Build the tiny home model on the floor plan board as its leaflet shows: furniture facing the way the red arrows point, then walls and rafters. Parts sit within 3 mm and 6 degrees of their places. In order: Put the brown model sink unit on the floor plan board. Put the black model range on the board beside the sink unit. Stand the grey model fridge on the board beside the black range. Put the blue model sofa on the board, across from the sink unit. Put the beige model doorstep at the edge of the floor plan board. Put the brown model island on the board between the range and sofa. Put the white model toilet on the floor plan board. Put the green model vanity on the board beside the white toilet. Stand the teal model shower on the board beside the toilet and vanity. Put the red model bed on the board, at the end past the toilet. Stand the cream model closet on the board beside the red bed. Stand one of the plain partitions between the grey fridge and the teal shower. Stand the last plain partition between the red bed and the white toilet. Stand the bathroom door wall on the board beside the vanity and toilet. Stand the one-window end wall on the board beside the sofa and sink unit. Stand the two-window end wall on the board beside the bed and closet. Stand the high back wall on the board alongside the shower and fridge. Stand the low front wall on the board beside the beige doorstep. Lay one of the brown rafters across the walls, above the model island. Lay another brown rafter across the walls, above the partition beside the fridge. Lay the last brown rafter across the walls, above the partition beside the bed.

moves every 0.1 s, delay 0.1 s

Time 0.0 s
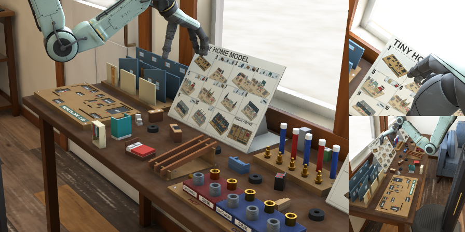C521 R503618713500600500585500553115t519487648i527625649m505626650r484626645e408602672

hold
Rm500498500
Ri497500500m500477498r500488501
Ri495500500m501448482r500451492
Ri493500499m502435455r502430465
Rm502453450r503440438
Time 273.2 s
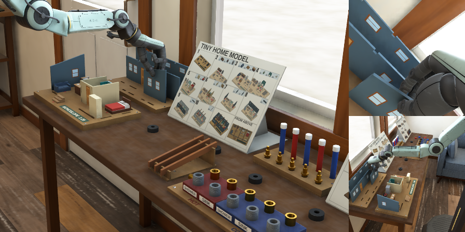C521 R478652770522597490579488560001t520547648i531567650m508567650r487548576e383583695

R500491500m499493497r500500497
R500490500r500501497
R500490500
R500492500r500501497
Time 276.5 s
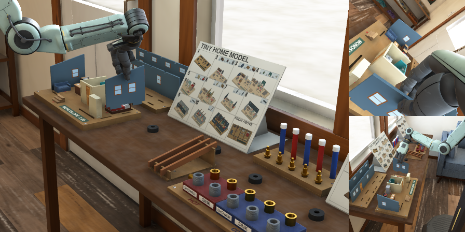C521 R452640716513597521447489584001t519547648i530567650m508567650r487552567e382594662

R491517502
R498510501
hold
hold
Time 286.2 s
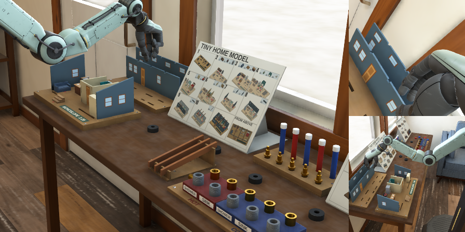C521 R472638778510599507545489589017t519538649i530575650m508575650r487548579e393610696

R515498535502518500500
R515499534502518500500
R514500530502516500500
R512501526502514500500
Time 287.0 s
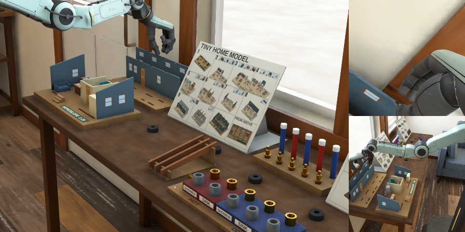C521 R484639804509599506581489558017t519538649i530575650m508575650r487548579e398587716

R500500500
hold
R500500500
R500504500
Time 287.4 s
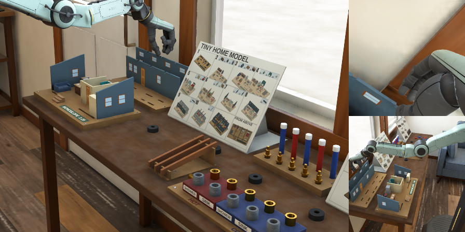C521 R484640805510599507581488557017t519538649i530575650m508575650r487548579e398586717

R500509500
R500514500
R500515500
R499514500
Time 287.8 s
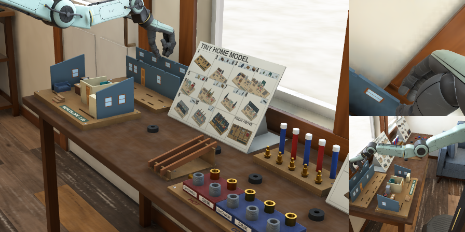C521 R484644805510599506581488557017t519538649i530575650m508575650r487548579e398586717

R499513500501499500500
R500508500
hold
hold
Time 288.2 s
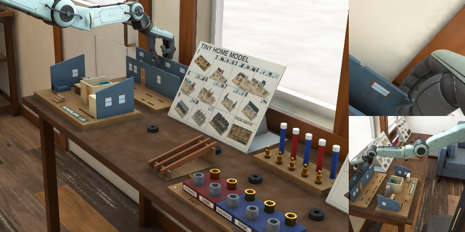C521 R484649805510599507581488557017t519538649i530575650m508575650r487548579e398585717

Rt500502500i500499500m500499500
R499500500t500505500i500495500m500495500
Rt500506500
Rt500505500i500494500m500495500
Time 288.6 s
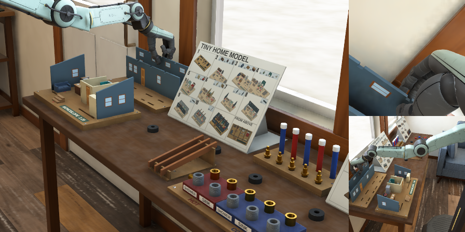C521 R484649805510599507581488557014t519540649i530573650m508573650r487548579e398585717

Rt500505500i500494500m500495500
Rt500505500i500494500m500495500
Rt500501500i500498500m500494500
Rt501504499i500497499m500498499
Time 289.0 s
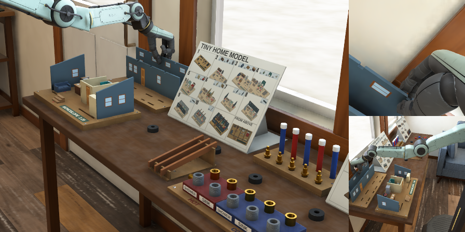C521 R484649805510599507581488557003t519545650i531567651m508567651r487548579e398585717

Rt502513495i499494497m500496497r500501498
Rt502521492i498491496m499493495r500500496
Rt502522491i498490496m499491495
R500497500t502521492r500500496
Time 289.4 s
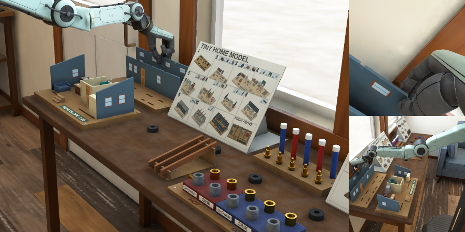C521 R484649805510599507581488557001t519546649i531566650m508566650r487549577e398585717

R500493500i498489496r500500497
R500490500r500500497
R500489500r500501497
R500489500
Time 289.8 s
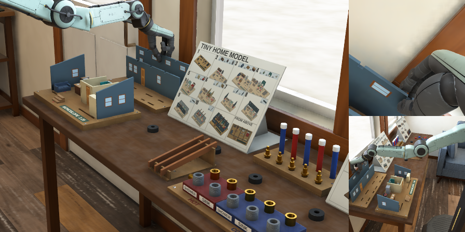C521 R484646805510599507581488557001t519546648i532566650m508566650r487548573e398586717

R500490499i497490496r500501497
R500494499
Rr500501497
hold
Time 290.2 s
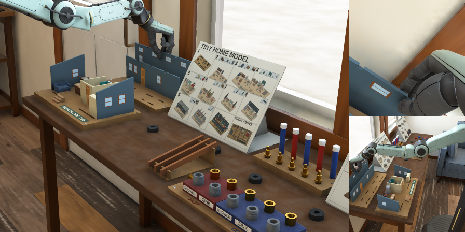C521 R484644805510599507581488557000t519546648i531566650m508566650r487550569e398587716

hold
R500490500r499501499
R499480500
R499467499
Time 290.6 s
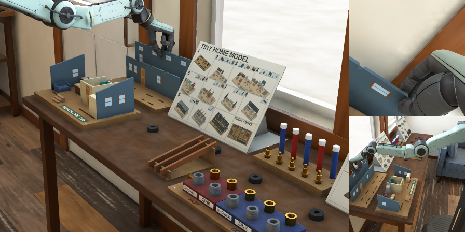C521 R484641805510599508581487557000t519546648i531566650m508566650r486551567e398587717

R497457498
R494450495
R488452492
R479468486
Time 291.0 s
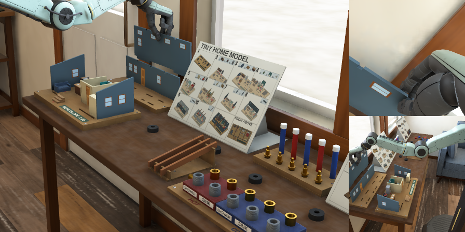C521 R482622803511599508581487557000t519546648i531566650m508566650r486551567e397587716

R473487481499501501500
R469498478
R465503475
R462509472
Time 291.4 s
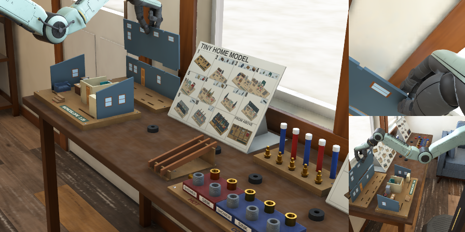C521 R470616795511599508581487557000t519546648i531566650m508566650r486551567e391598712

R459515471
R458518470499501502500
R459522470
R460526472
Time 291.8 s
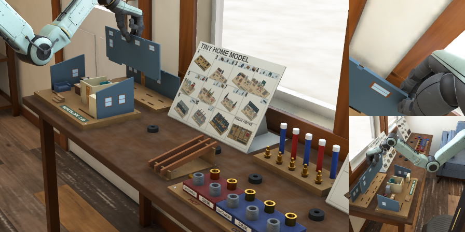C521 R452623782510599508582487556000t519546648i531566650m508566650r486551567e379615703

R464529475
R469530478
R478529484
R488526491
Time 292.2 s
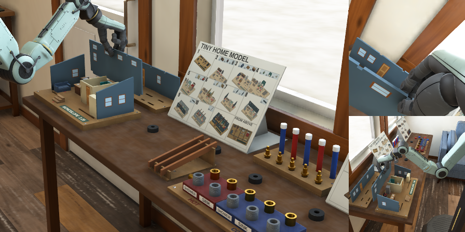C521 R437635772510599507582488556000t519546648i531566650m508566650r486551567e366627690

R494520495500501501500
R495516496
R496509498
hold
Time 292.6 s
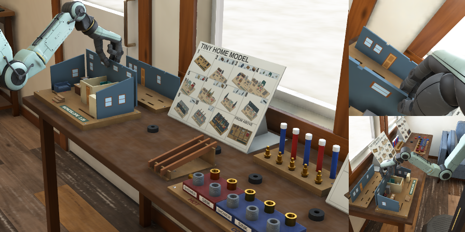C521 R434644770509599507583489555000t519546648i531566650m508566650r486551567e361631685

hold
hold
hold
R500500499e500497499
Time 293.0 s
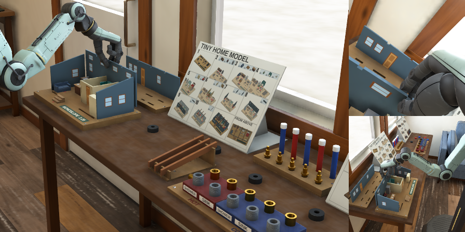C521 R434644770509599507583489555000t519546648i531566650m508566650r486551567e361631684

Re498494497
Re497490496
Re496487495
Re496486494
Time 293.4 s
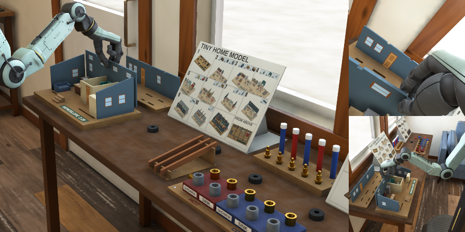C521 R434644770509599507583489555000t519546648i531566650m508566650r486551567e360629683

Re496485494
Re496484495
Re496484495
Re497486496
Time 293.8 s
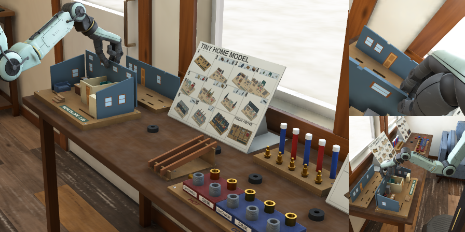C521 R434644770509599507583489555000t519546648i531566650m508566650r486551567e358622681

R500499500e498489497
R500498500e499492498
Re499495499
hold
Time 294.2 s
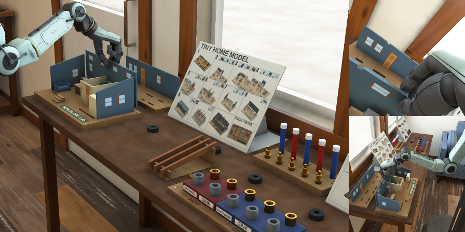C521 R434644770509599507583489555000t519546648i531566650m508566650r486551567e357617680

hold
hold
R497499498
R495501496
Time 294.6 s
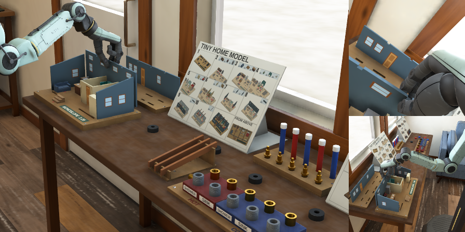C521 R434644770509599507583489555000t519546648i531566650m508566650r486551567e357616679

R497502497499500501500
R499501499
R500501500
R500502500
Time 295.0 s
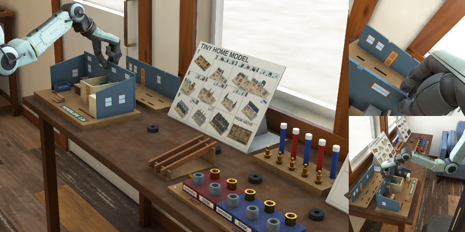C521 R433645769508599506583490555000t519546648i531566650m508566650r486551567e357617679

R500502500
R499502500
hold
hold
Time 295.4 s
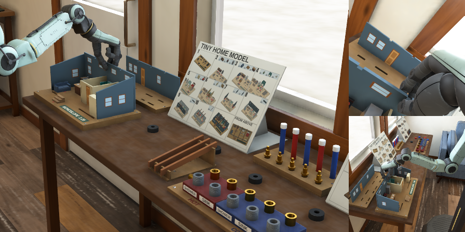C521 R433647769508599506583490555000t519546648i531566650m508566650r486551567e356617678

hold
R500501500
R500502499
R500502499
R500503500t502515495i498492497m500493497
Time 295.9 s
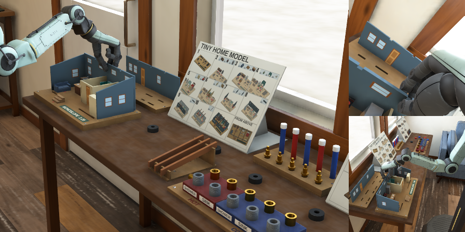C521 R433647769508599506583490555000t519546648i531566650m508566650r486551567e356617678

Rt501505499i499497499m500498499
Rt500499500i500501500m500501500
hold
Ri500501500m500501500
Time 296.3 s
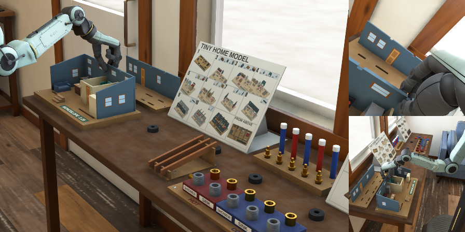C521 R433648769508599506583490555003t519545649i530566650m508567650r486551567e356617678

Rt500500499i500501500m500501500
Rt500498500i500503500m500503500
Rt500494500i500507500m500506500r500499504
Ri500506500r500499506
Rt501496500i500503500m500503500r501499506
